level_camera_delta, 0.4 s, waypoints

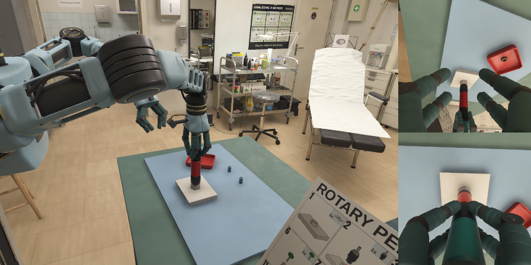R -4 383 695, 0 100 0, -45 0 89, 7, tips 19 -12 131, 19 11 131, -19 12 130, -19 -12 130. L -161 373 874, 33 87 -37, 75 0 67, 36, tips 19 26 131, 19 -26 131, -19 -26 131, -19 26 131. Base. Camera 1407, 1 41 91, 100 -2 0

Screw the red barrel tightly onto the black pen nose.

R500500500500515500513t500492500i500507500m500508500r500492500 L500500500500500500501i500500500m500500500r500500500 B500500500
